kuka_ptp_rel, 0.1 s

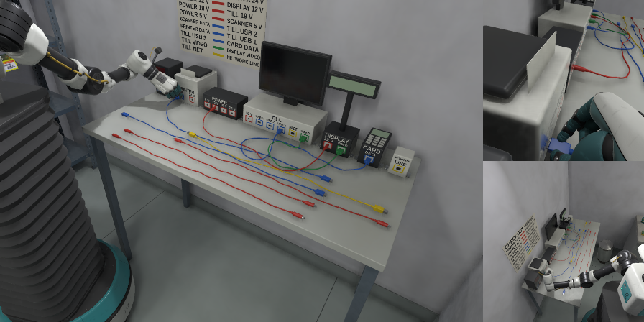R joints 41 0 41 -47 -78 132, 601 -369 38, 43 -21 -88, -41 -91 2, 2, tips 15 36 124, 16 61 125, 6 45 62, -10 43 56, -22 41 51. Torso joints 433. Base. Camera -706 -919 695, 79 15 -59, 21 -98 3

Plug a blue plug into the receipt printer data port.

PTP_REL {A1 0.12, A2 -0.01, A3 0.06, A4 0.02, A5 -0.12, A6 -0.13}
GRIP(0.0)
